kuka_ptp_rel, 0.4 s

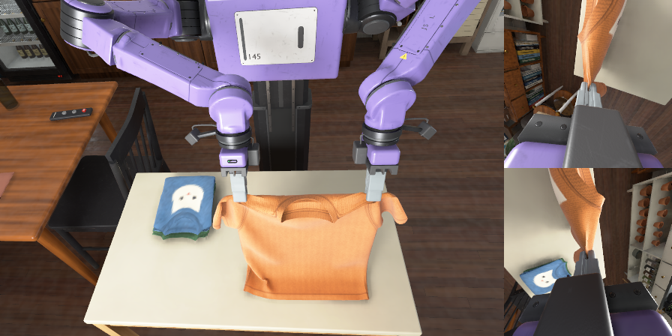R joints 119 29 63 108 -67 -78 8, 519 -73 316, 34 1 -94, 94 1 34, 4. L joints 149 30 25 117 -57 -48 -18, 514 202 315, 34 1 -94, -94 -1 -34, 4. Torso joints 830. Base. Camera 930 35 894, -64 -12 -76, -7 99 -9

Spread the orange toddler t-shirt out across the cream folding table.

R: PTP_REL {A1 -2.38, A2 0.65, A3 -1.62, A4 5.43, A5 -3.17, A6 1.49, A7 4.58}
R: GRIP(0.8)
L: PTP_REL {A1 -0.75, A2 -1.29, A3 -2.86, A4 5.75, A5 -5.67, A6 4.72, A7 4.80}
L: GRIP(0.0)
